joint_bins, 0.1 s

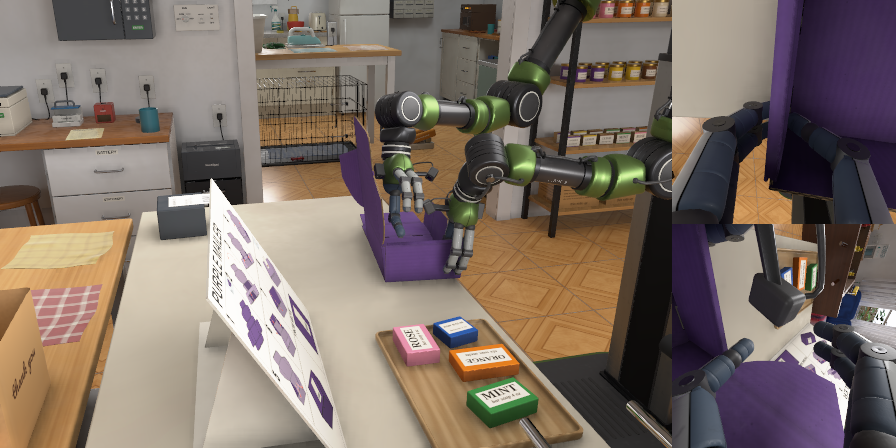R joints -21 33 68 14 -86 -67, 654 135 144, 11 85 -52, -9 53 85, 60, tips 0 -40 144, 12 38 148, -12 38 148. L joints -6 9 93 33 -91 90, 550 124 30, 18 10 -98, -10 -99 -12, 5, tips 0 11 143, 12 -11 147, -12 -11 147. Torso joints 612. Base. Camera 1018 1158 545, -20 -91 -36, -98 22 -1

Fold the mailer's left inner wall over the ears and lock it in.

128 127 128 128 130 127 128 128 128 128 128 128 128 128 128 128 128 128 128 128 128 128 0 128 128 128 128 128 128 128 128 128 128 128 128 128
